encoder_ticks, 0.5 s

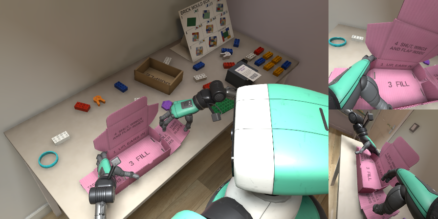R joints 23 63 -20 129 74 -57 -8, 432 -154 129, 11 14 -98, 62 77 18, 72, tips 15 3 124, 23 88 125, 6 91 125, -10 41 66, -22 39 60. L joints 20 45 -34 115 50 -40 64, 481 62 50, -1 -79 -61, -99 -7 10, 96, tips 15 37 106, 21 -130 107, 4 -131 108, -12 -131 104, -31 -125 84. Torso joints 243. Base. Camera 8 378 945, 46 -51 -73, -70 -71 5
2314,2763,1816,3514,2886,1394,1963,72,15,3,124,23,88,125,6,91,125,-10,41,66,-22,39,60,2271,2562,1666,3355,2612,1597,2775,96,15,37,106,21,-130,107,4,-131,108,-12,-131,104,-31,-125,84,243,0,0,2048

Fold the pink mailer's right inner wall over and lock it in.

2077,2802,2045,3340,3316,1433,1415,55,15,11,124,23,79,125,6,81,125,-10,40,66,-21,39,59,2259,2555,1662,3345,2592,1623,2765,96,3,32,108,22,-127,109,4,-130,108,-12,-132,104,-30,-125,84,243,0,0,2048
